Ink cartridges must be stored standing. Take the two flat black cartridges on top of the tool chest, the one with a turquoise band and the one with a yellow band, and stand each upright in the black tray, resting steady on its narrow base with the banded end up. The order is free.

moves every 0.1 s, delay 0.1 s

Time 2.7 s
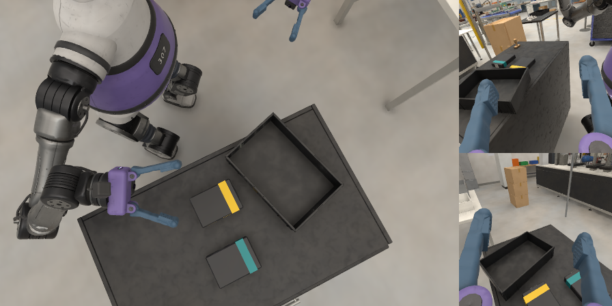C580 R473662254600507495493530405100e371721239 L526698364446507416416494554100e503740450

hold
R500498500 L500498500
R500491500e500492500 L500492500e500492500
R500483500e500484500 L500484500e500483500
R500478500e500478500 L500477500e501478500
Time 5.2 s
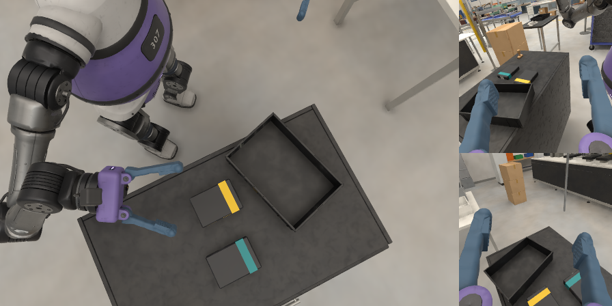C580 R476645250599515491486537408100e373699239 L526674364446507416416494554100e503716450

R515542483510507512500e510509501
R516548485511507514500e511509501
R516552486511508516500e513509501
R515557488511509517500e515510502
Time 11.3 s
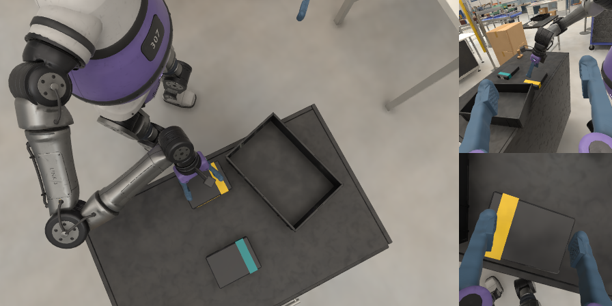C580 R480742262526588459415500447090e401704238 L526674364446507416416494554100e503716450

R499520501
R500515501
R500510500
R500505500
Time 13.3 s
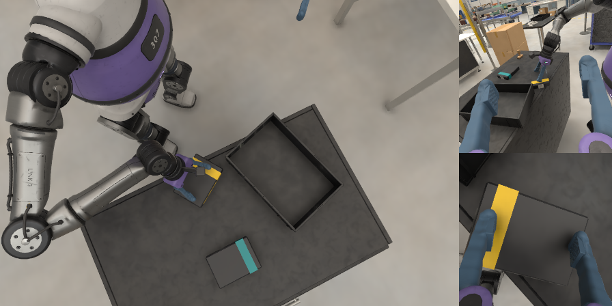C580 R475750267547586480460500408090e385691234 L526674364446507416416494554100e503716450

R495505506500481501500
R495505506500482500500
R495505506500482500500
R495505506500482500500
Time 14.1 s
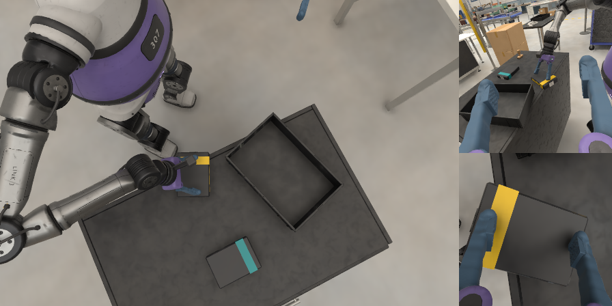C580 R472750273552585507513500401090e377678232 L526674364446507416416494554100e503716450

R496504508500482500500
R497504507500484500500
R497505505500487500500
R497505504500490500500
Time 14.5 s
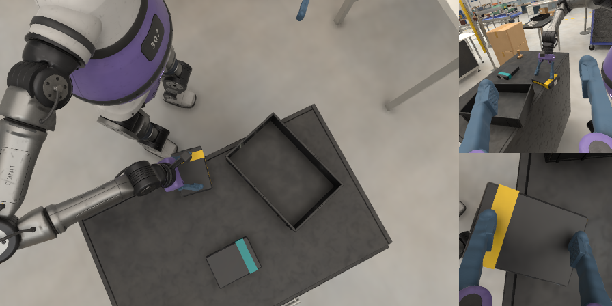C580 R471750276549585520537500407090e376675232 L526674364446507416416494554100e503716450

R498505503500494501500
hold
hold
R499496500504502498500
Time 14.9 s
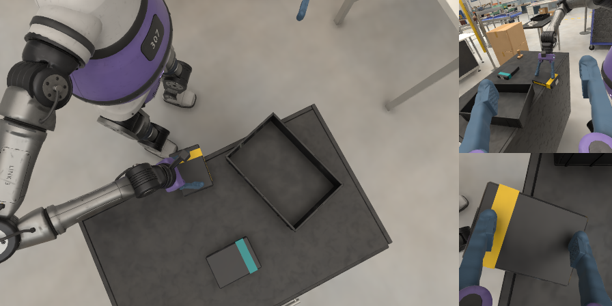C580 R470750277548585523544500410090e376675232 L526674364446507416416494554100e503716450

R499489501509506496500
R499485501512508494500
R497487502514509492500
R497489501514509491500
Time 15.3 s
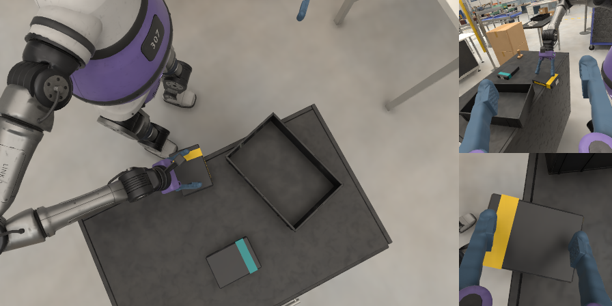C580 R470746277556578529535510407090e373668233 L526674364446507416416494554100e503716450

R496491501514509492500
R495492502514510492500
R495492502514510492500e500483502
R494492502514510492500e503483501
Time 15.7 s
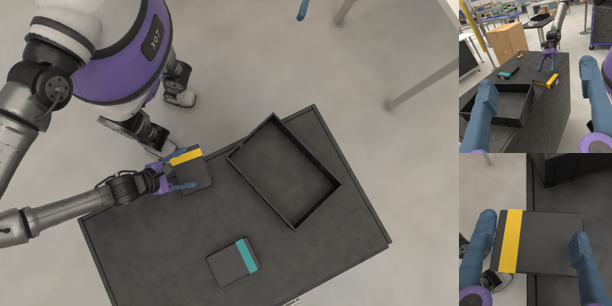C580 R467741278571560536522529407090e370657234 L526674364446507416416494554100e503716450

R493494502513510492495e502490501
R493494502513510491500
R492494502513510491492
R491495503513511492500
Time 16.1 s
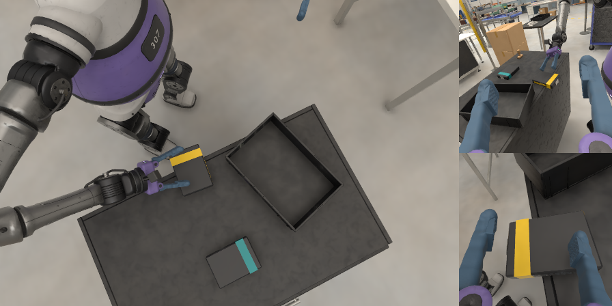C580 R464739278582545535514543411083e371655235 L526674364446507416416494554100e503716450

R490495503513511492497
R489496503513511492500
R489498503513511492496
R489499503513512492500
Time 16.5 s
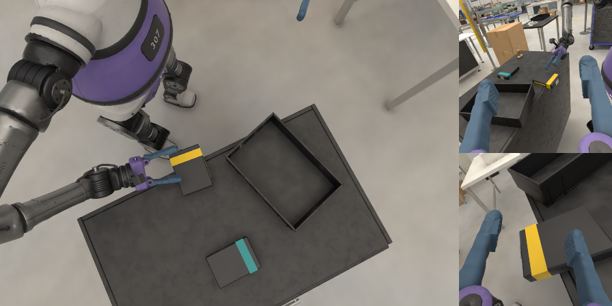C580 R460737280592529527505559419076e371657234 L526674364446507416416494554100e503716450

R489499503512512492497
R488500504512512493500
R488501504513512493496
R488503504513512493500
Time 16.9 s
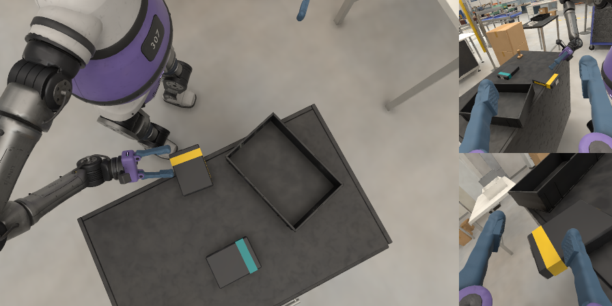C580 R454736281598514513499573432069e371665233 L526674364446507416416494554100e503716450

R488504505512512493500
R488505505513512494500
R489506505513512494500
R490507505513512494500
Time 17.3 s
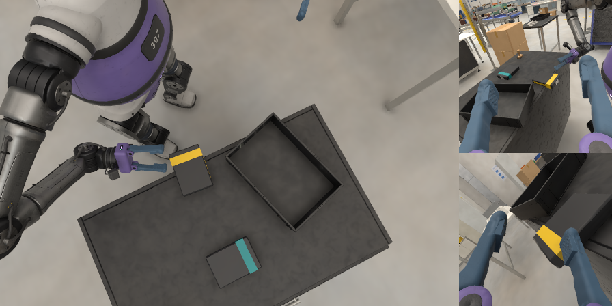C580 R449738283600503497496586448068e370677234 L526674364446507416416494554100e503716450

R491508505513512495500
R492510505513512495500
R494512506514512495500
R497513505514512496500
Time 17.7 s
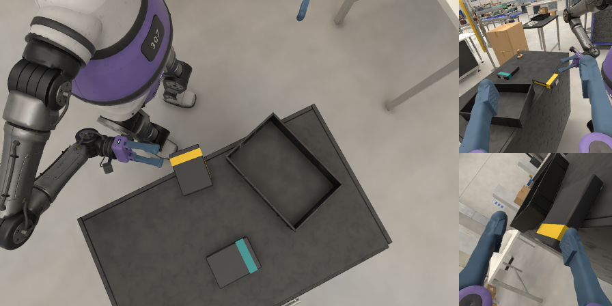C580 R445742286598497478496594467068e369692238 L526674364446507416416494554100e503716450

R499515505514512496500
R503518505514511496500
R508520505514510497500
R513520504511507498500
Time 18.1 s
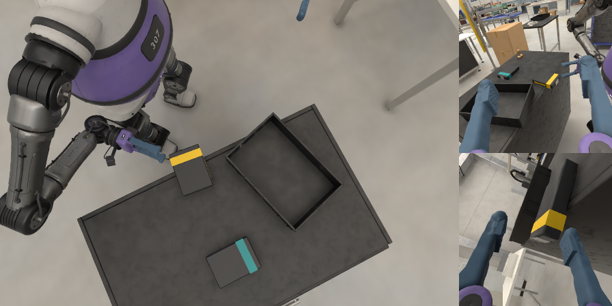C580 R446749288592498461498599489068e369707245 L526674364446507416416494554100e503716450

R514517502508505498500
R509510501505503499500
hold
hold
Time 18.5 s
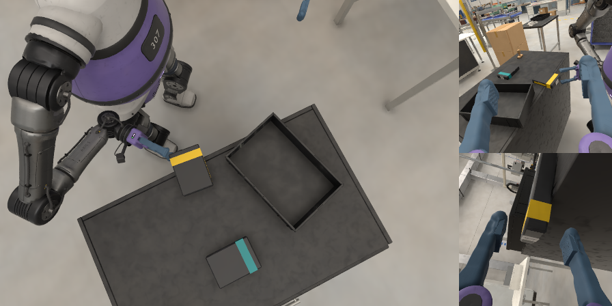C580 R450755289589500454500600500068e371717250 L526674364446507416416494554100e503716450

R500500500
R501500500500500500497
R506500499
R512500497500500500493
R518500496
